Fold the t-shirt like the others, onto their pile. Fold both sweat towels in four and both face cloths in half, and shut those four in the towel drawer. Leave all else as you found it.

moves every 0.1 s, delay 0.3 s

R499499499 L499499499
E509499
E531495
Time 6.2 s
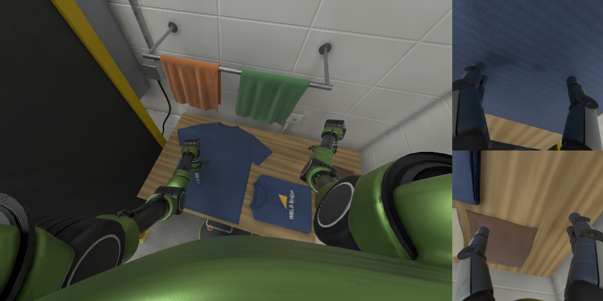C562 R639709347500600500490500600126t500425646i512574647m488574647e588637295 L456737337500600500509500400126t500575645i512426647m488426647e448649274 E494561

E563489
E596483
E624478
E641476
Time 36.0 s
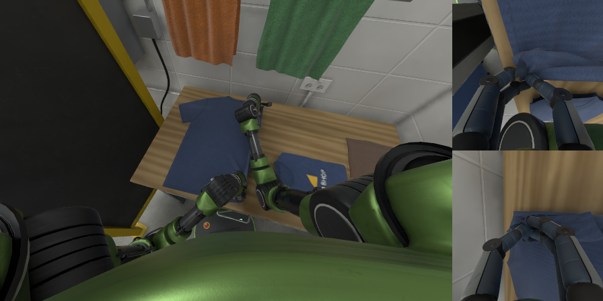C562 R545657397544578544495552415000t500495645i512509647m488509646e544651280 L518670284527596488536502593000t500504644i512491646m488501643e435655228 E492562

R468507507497496492500 L486503503498497495500
R468508507497496492500 L486504503498497495500
R469509507497497492500 L487504503498497495500
R470510507496497492500 L487505502498497495500
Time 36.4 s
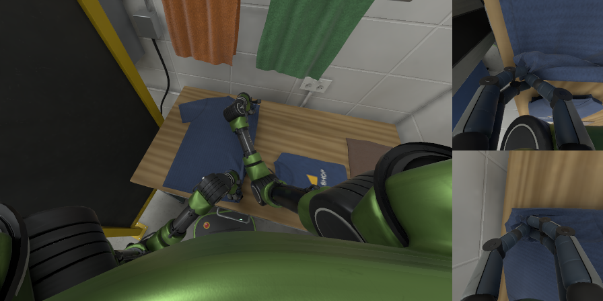C562 R536658399550576543501548413000t500495645i512509647m488509646e541649284 L514671285532594486534503594000t500504644i512491646m488501643e432655225 E492562

R470512507496497492500 L487506502498497496500
R471514507496497492500 L488507502498497496500
R471515507496497492500 L488508502497497496500
R473516506497497493500 L488508503498497496500
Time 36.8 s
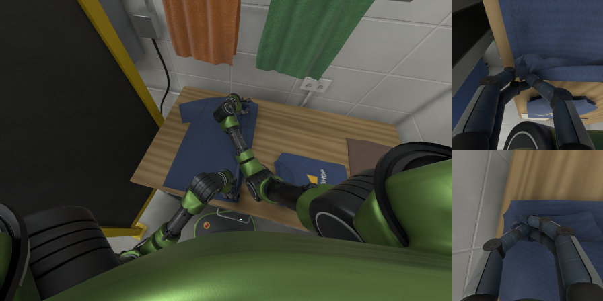C562 R527661402555573542509545411000t500496645i512509647m488509646e536647287 L510672286537591485531503595000t500504644i512491646m488501643e430654220 E492562

R473517506497497493500 L488509502498497496500
R474518506497497493500 L489509502498497496500
R474519506496497493500 L489510502498498496500
R476520506496497494500 L490510502498498496500
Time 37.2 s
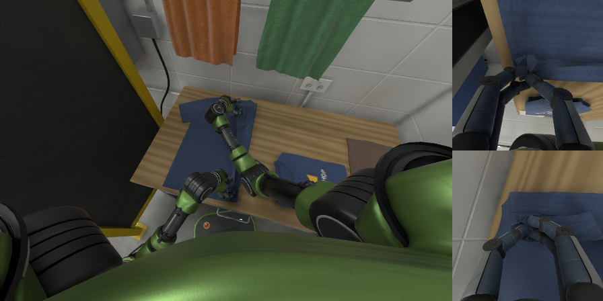C562 R517667404560569540516539409000t500496645i512509647m488509646e529643292 L506675287543589483528505596000t500504644i512491646m488501643e429652214 E492562

R478522505497498494500 L490511502498498496500
R480524504497498495500 L492512501498498497500
R482524503498498496500 L492513501498498497500
R487518502498498497500 L495509500
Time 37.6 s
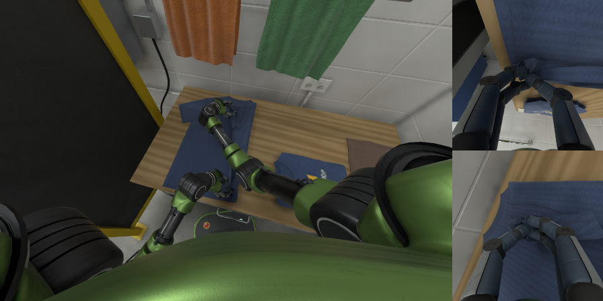C562 R509673407564566539521534408000t500496645i512509647m488509646e524638297 L503678288547586482525506597000t500504644i512491646m488501643e430651209 E492562

hold
hold
R500501499500500500500
hold
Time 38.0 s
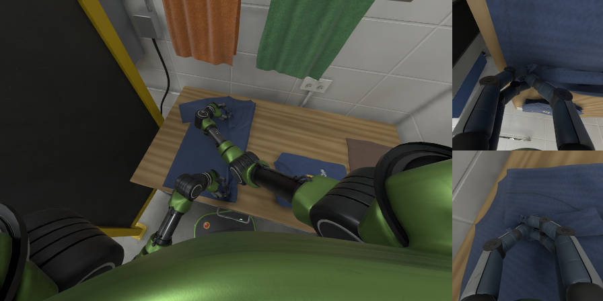C562 R504680408567563539524530408000t500496645i512509647m488509646e520634300 L501681289550585482524507597000t500504644i512491646m488501643e430650207 E492562

R501500500
hold
hold
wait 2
L501500499
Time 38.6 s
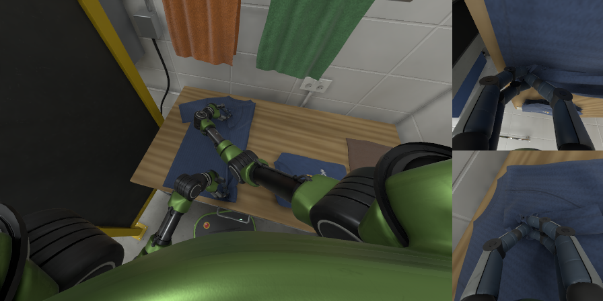C562 R503680408567563539525530408000t500496645i512509647m488509646e519634301 L500681289550585482524507597000t500504644i512491646m488501643e430650207 E492562

L502500499
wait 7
R503489499501500502500 L501496499500501501500
R505478499502501503500 L501491499501501502500
R507469498502501504500 L502487498501501503500
R509466497502502504500 L503486497501501503500
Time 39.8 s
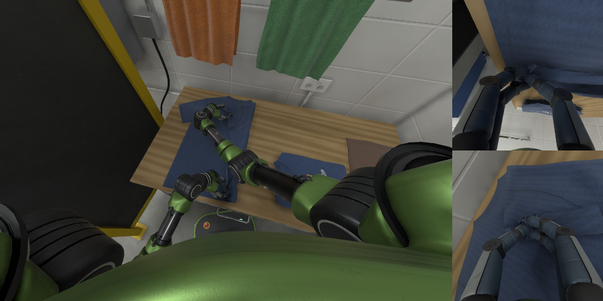C562 R503680408567563539525530408000t500496645i512508647m488509646e519634301 L501681289550585482524507597000t500504644i512491646m488501643e430650207 E492562

R510466497503502504500 L504485497502502503500
R512468496503502504500 L505486497
R513469496503502505500 L505486498502502503500
R515470496503502505500 L506487498501502503500
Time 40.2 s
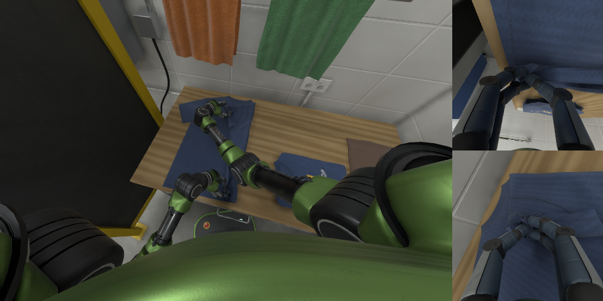C562 R505672408565566539522533408000t500496645i512508647m488509646e522637298 L501678288548586482525507597000t500504644i512491646m488501643e430651209 E492562

R517471495503502505500 L507487498501502503500
R519471495503502505500 L508487497501502503500
R522472494503502505500 L508487497502502503500
R524473493503502505500 L509487496502502504500
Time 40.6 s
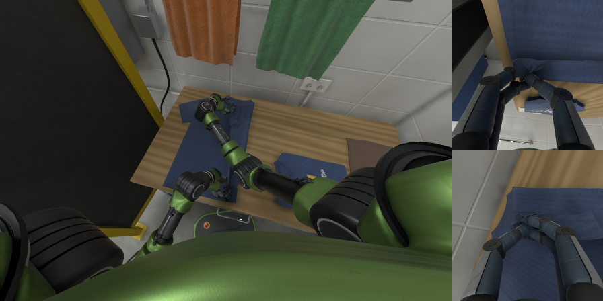C562 R508663407562567540519537409000t500496645i512508647m488509646e524639296 L502674288545588483526506596000t500504644i512491646m488501643e430652211 E492562

R526474492503502506500 L510488497502502504500
R527476492503502506500 L511489496502502503500
R527479492503502506500 L511490496502502503500
R528481492503502506500 L512491496502502503500
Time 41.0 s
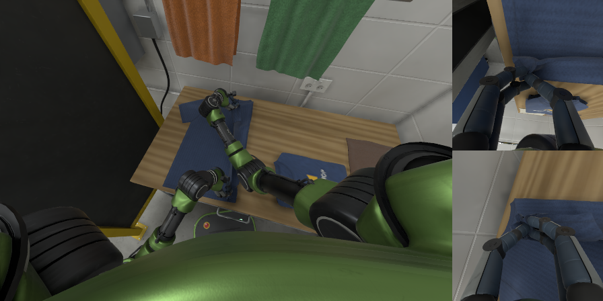C562 R514655405559570541515540410000t500496645i512508647m488509646e528641294 L504670288542589483528505596000t500504644i512491646m488501643e430653215 E492562

R529483492503503507500 L512492496502503504500
R530484491503503507500 L513493496502503505500
R532485491504503508500 L514494496502503505500
R533486491504503508500 L515495495502503505500
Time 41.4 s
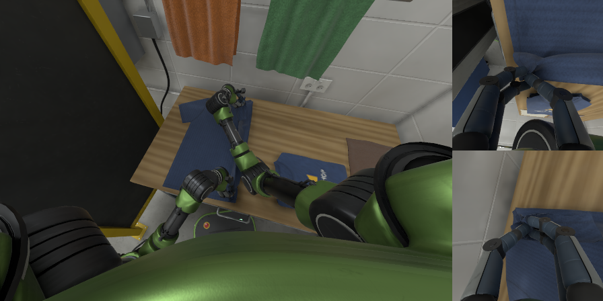C562 R524648403555573542509544411000t500496645i512508647m488509646e533644292 L508667286538591484530504595000t500504644i512491646m488501643e432654221 E492562

R533487491504503508500 L516495495502503505500
R533490490504503507500 L517496495502503504500
R533493490503503507500 L517497495502503504500
R534497490503503507500 L518499494502502504500
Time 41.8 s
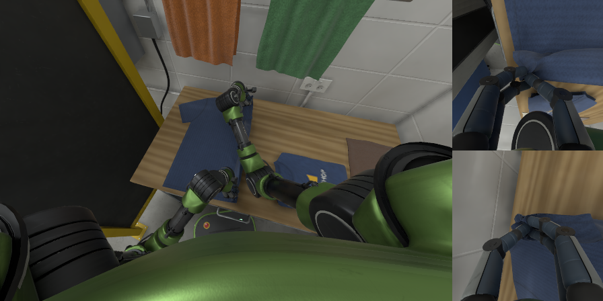C562 R532644401550575543503548412000t500496645i512508647m488509646e537646290 L511665286533593485533503594000t500504644i512491646m488501643e434655225 E492562

R536500490503503506500 L520501493502502503500
R537505489503502505500 L522504493502502503500
R537509489502502505500 L523506493502502503500
R535512490502502504500 L522509493501502503500
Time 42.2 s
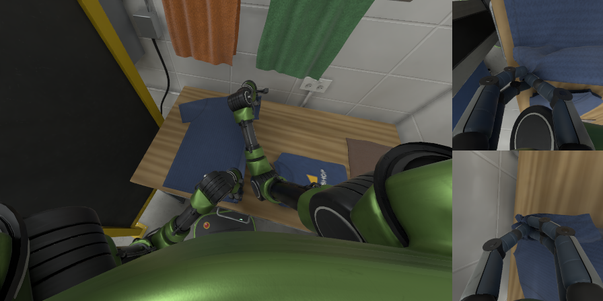C562 R542641398545578544497551414000t500496645i512508646m488509646e542648287 L517664284528595486535503593000t500503644i512491646m488501643e437656230 E492562

R527515492502502504500 L517511494501502502500
R518517495 L511513496
R504520498501501500500 L504513498500500500500
R492521501499500497500 L499513499500499498500
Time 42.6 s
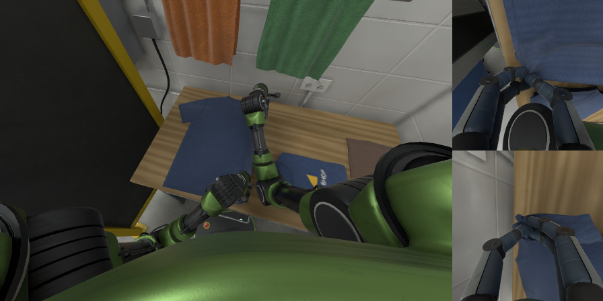C562 R555644395541579545491553415000t500496645i512508646m488509646e548651280 L524667282524596488538503593000t500503644i512491646m488501643e441656234 E492562

R481519503498499495500 L494510500499498497500
R474515505498498494500 L490508501498498496500
R469510507498497493500 L488505502498497496500
R467508508497497493500 L486503503498497496500
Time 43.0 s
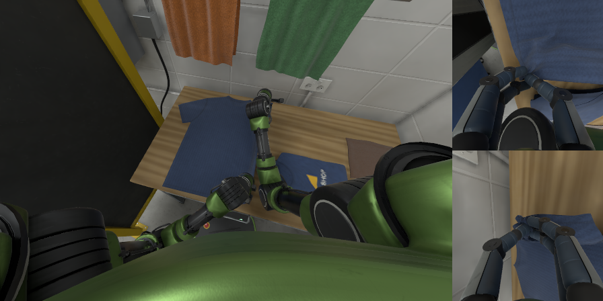C562 R556651394542579545491553416000t500496645i512508646m488509646e548652278 L526671282524596488538502593000t500503644i512491646m488501643e439656233 E492562

R465507508497497493500 L485503503498497496500
R465507508497497493500 L485502503499497496500
R467508508497497493500 L486503502498497496500
R469510507496497492500 L487504502498497495500
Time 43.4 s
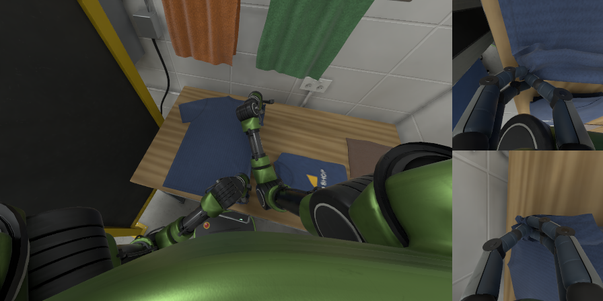C562 R549654396546577544496551414000t500496645i512508646m488509646e546651280 L523672283528595486535503593000t500503644i512491646m488501643e436656230 E492562

R471514506496497492500 L488505502498497495500
R472517506496496492500 L489505502498497495500
R473519506496496492500 L490506501498497495500
R473520506496497492500 L490506502498497495500
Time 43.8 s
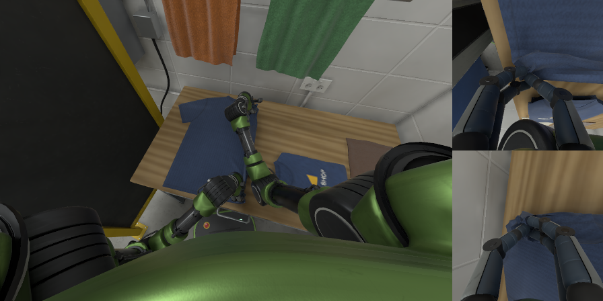C562 R537657399551575542504547412000t500496645i512508646m488509646e540649284 L518674284533593485532504595000t500503644i512491646m488501643e432655225 E492562

R474522506496497492500 L490507501497497495500
R475523506496497491500 L490507502497497495500
R476524505496497492500 L490508502497497496500
R476524505496496492500 L490508502498497496500
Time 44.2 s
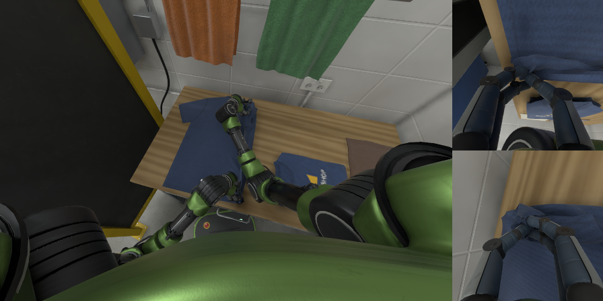C562 R529664401557572541511543410000t500496645i512508646m488509646e536647287 L515675285539591484529504595000t500503644i512491646m488501643e429654220 E492562

R476523505496497492500 L491509501498497496500
R477524505496497492500 L491509501498497495500
R477524505496497492500 L491510501497497495500
R479523504496497493500 L492509501497498496500
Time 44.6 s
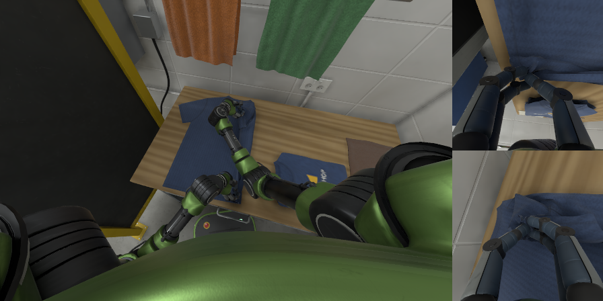C562 R522670403561569540516538409000t500496645i512508646m488509646e533645290 L512678286543588483527506596000t500503644i512491646m488501643e428653217 E492562

R485517503 L494507501498498497500
R492509501499499497500
R497504500500499499500
hold
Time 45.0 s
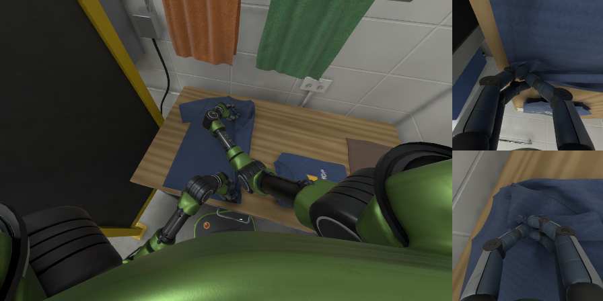C562 R515678405566565539522532408000t500496645i512508646m488509646e528641294 L510681286548586481524507597000t500503644i512491646m488501643e427652213 E492562

hold
hold
hold
hold
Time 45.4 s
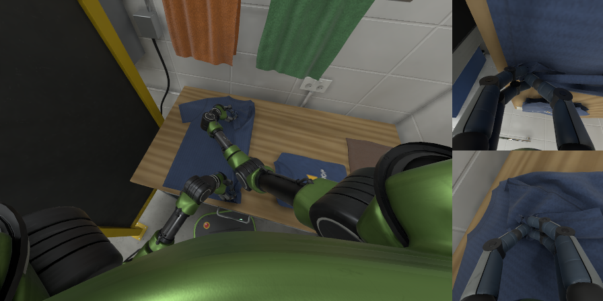C562 R513680406567563539524531408000t500496645i512508646m488509646e526640295 L509681287550585481523508597000t500503644i512491646m488501643e427651212 E492562

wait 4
R497499499 L498500499
R494499498 L496500499
R491499497 L494500499
R490500496 L493500499500501500500
R489500496 L493500499
R490499496 L493500499
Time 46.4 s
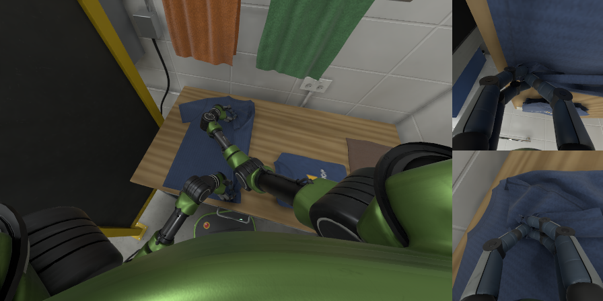C562 R511680405567563539525531408000t500496645i512508646m488509646e525640296 L508681286550585481524508597000t500503644i512491646m488501643e427651211 E492562

R490499496 L493500499
R490499496 L493500499
R492499497
hold
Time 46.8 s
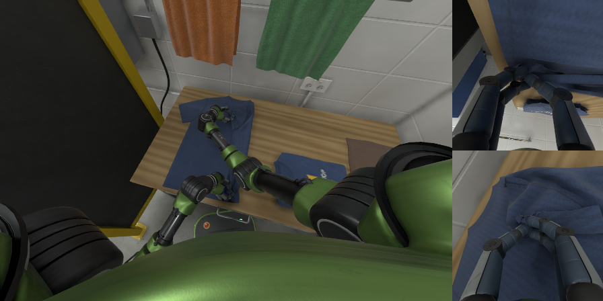C562 R508680404567563539524531408000t500496645i512508646m488509646e524639296 L506681286550585481524508597000t500503644i512491646m488501643e428651210 E492562

hold
hold
hold
hold
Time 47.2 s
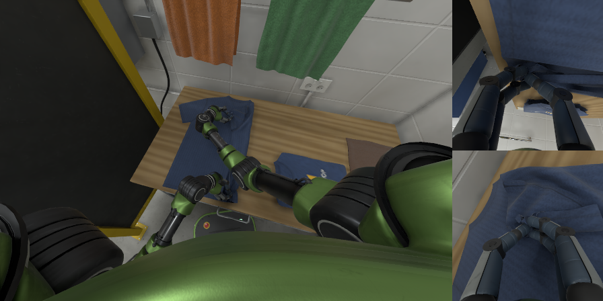C562 R506680404567563539525531408000t500496645i512508646m488509646e523638296 L504681286550585481524508597000t500503644i512491646m488501643e428650208 E492562

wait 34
R503488499500501501500 L501494500501500501500
R506478500501501503500 L501489501502500502500
R510469499502502504500 L503485501502501503500
R512467499502502505500 L504484501502501503500
R513467498503502505500 L505484500502501503500
R515468498503501505500 L505485499502501503500
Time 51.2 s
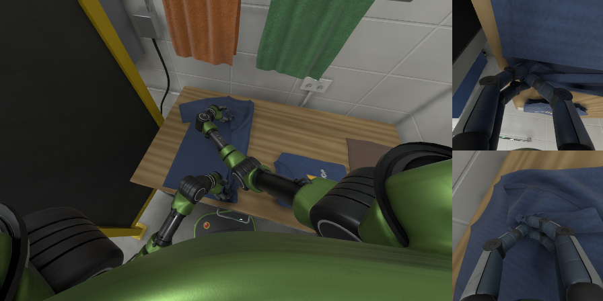C562 R506678404567564539524531408000t500496645i512508647m488509646e523639296 L504680287549585481524507597000t500503644i512491646m488501643e428650209 E492562

R516469497503502505500 L505486499502502503500
R518470497503502505500 L506486498502502503500
R521471496503502505500 L507488498502502503500
R523471496503502505500 L508488497502502503500
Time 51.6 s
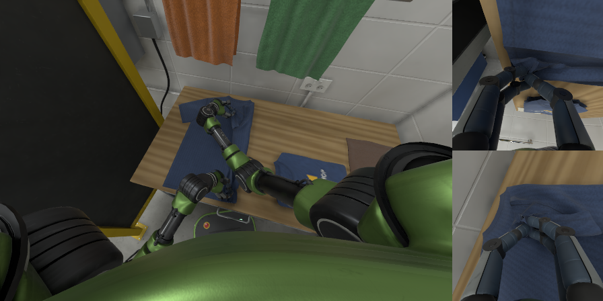C562 R510668403564566539520535408000t500496645i512508647m488509646e526641294 L505676287546587483525506597000t500503644i512491646m488501643e428651212 E492562

R525472495503502505500 L510489497503502503500
R527474494503502506500 L511489496503502503500
R528476494503502506500 L512491496502502503500
R529479494503502506500 L512491496502502503500
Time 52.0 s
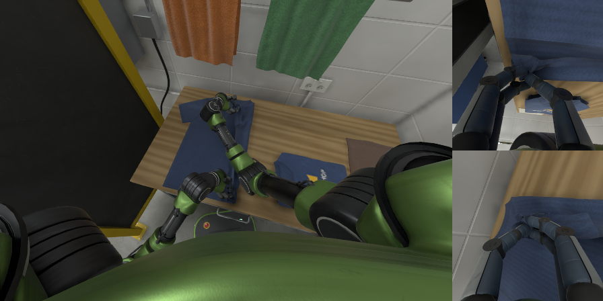C562 R517658403560569540516539409000t500496645i512508646m488509646e530644291 L507671287543589484527504596000t500503644i512491646m488501643e429653216 E492562

R529482494503502506500 L513492496502502504500
R530485494503503507500 L513493496503502504500
R532487493504503507500 L514494496503503504500
R534488493504503508500 L514495495503503505500
